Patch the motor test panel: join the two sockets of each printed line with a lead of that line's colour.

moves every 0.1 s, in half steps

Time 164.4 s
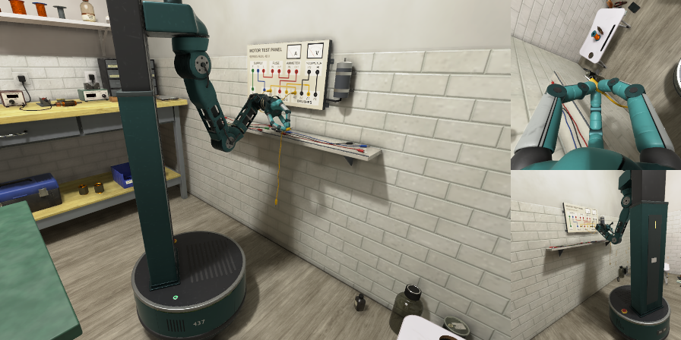C522 R532558529545562436452578541006t500491649i511506651m489507651e463578533

R494376524541480488500
R495380523536478488500
R500388526532476492500
R516404534530470494500
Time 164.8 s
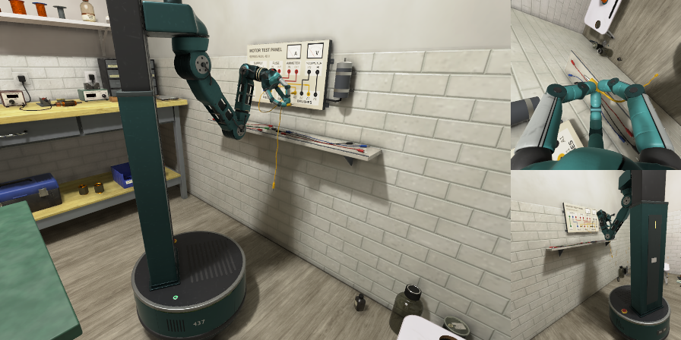C522 R532533536558572463449568553006t500491649i511506651m489507651e474568548

R534420543531460496500
R550436552532450499500
R558448557530442498500
R556462553523438498500
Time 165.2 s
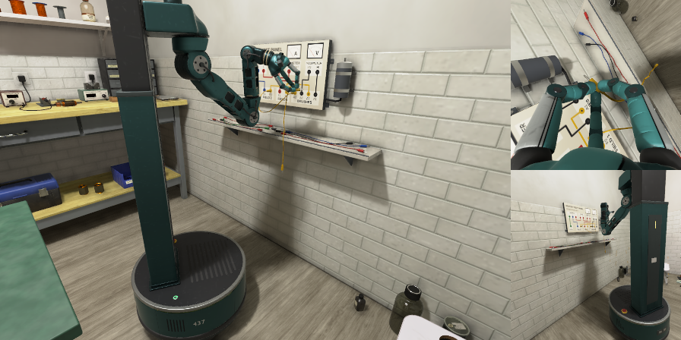C522 R543520548566575503431558543006t500491649i511506651m489507651e489554553

R549476549514436500500
R544490546507436500500
R540504541503436502500
R535518537503434507500
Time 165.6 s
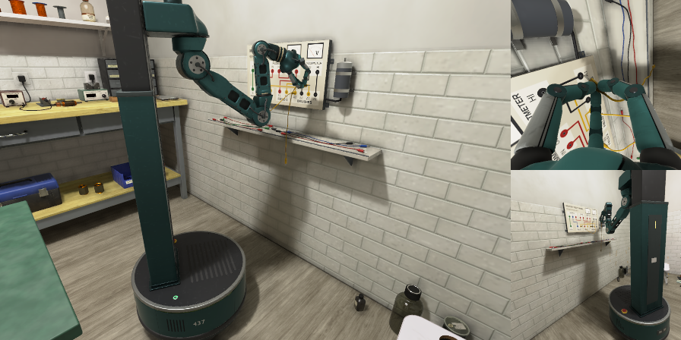C522 R551518557558575532419557514006t500491649i511506651m489507651e501551541

R531530537505434510500
R525540535513434513500
R519542534524436518500
R512538529536444521500
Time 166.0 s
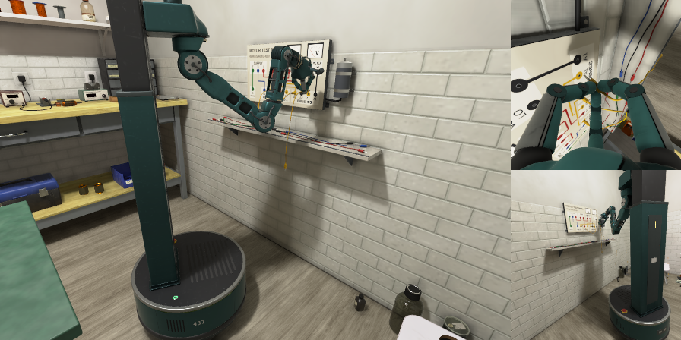C522 R555524566529576559416550477006t500491649i511506651m489507651e506553524

R508530524544452524500
R507524522543466521500
R509518520536478519500
R509516520521490511500
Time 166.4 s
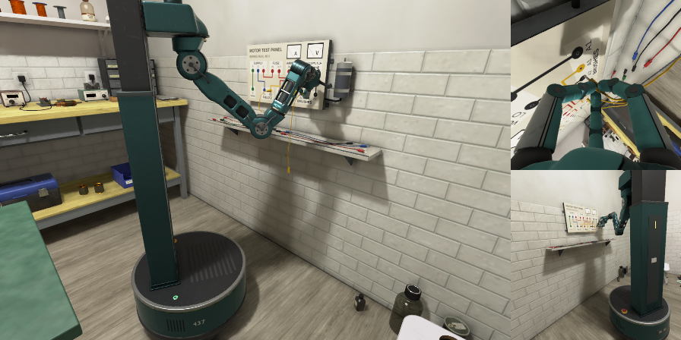C522 R556529572499556583417545468006t500491649i511506651m489507651e503557515

R507512519511496505500
R501508513
hold
R500500500
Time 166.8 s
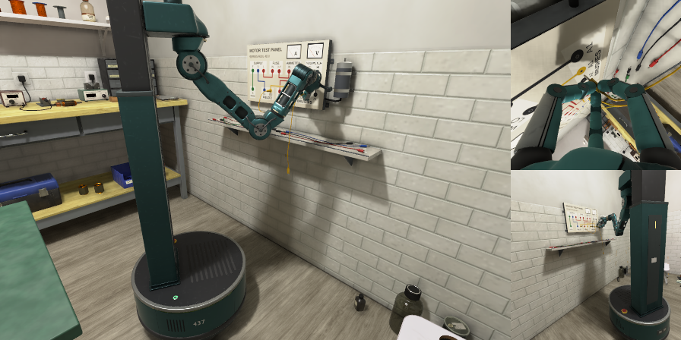C522 R556530574497553585417545469006t500491649i511506651m489507651e502559515

hold
hold
hold
hold
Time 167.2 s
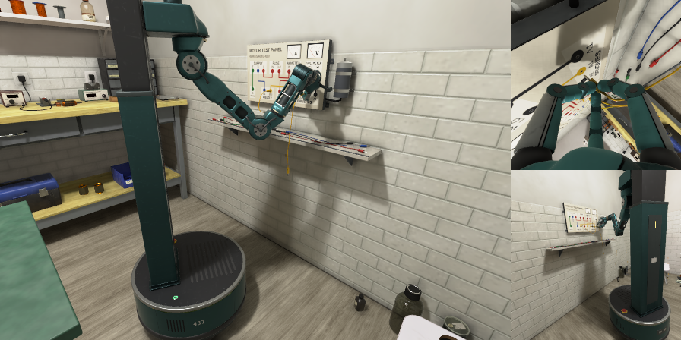C522 R557530574498553585417545469006t500491649i511506651m489507651e502559515

hold
R505500503497502501500
R509500508
R509500508
R507502507499500502500
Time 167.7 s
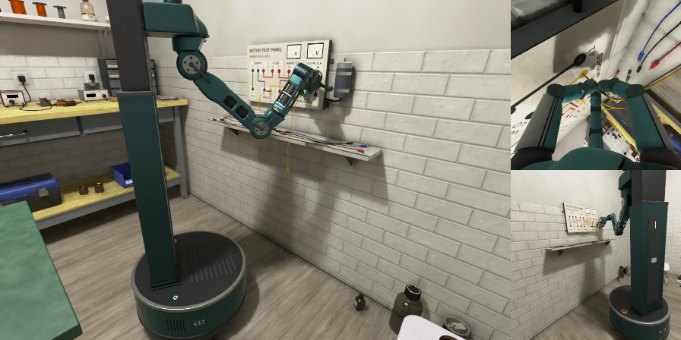C522 R558530575498554584416545469006t500491649i511506651m489507651e503558516

R504502505
R501500506
R502500504
hold
